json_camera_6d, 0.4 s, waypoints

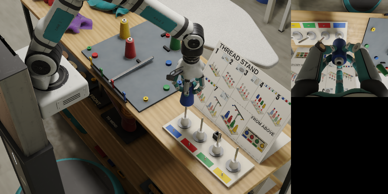R 160 -33 1641, 0 67 74, 25 -72 65, 35, tips 0 -25 147, 23 -8 146, 14 20 147, -15 21 147, -24 -8 146. Base. Camera 2259, 0 -67 -74
{"arm": {"position": [0.160, -0.033, 1.641], "rotation": [-0.968, -0.185, 0.171, 0.252, -0.717, 0.650], "gripper": 0.035, "thumb": [0.000, -0.025, 0.147], "index": [0.023, -0.008, 0.146], "middle": [0.014, 0.020, 0.147], "ring": [-0.015, 0.021, 0.147], "little": [-0.024, -0.008, 0.146]}, "base": [0.000, 0.000, 0.000]}

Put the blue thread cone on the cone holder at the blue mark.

{"arm": {"position": [0.160, 0.017, 1.695], "rotation": [-0.968, -0.184, 0.172, 0.252, -0.716, 0.651], "gripper": 0.021, "thumb": [0.000, -0.011, 0.140], "index": [0.007, -0.002, 0.137], "middle": [0.003, 0.005, 0.137], "ring": [-0.005, 0.003, 0.137], "little": [-0.005, -0.002, 0.136]}, "base": [0.000, 0.000, 0.000]}
